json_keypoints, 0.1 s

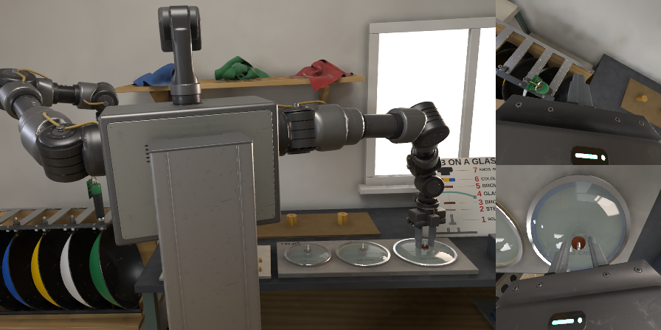R 241 -768 855, 0 1 -100, -3 -100 -1, 36. L 632 201 1168, 70 1 -71, 1 -100 0, 0. Base. Camera -861 87 1497, 94 -22 -26, -24 -97 -5
{"right": {"points": [241.2, -768.5, 975.0, 241.5, -739.9, 855.1, 239.9, -795.8, 854.8]}, "left": {"points": [547.5, 199.9, 1253.4, 631.9, 190.7, 1168.0, 631.8, 210.7, 1168.1]}, "base": [0.0, 0.0, 0.000]}

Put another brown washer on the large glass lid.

{"right": {"points": [241.2, -768.5, 974.9, 241.7, -730.4, 855.1, 239.6, -805.4, 854.8]}, "left": {"points": [547.6, 199.9, 1253.3, 632.0, 190.5, 1168.0, 631.9, 210.9, 1168.0]}}
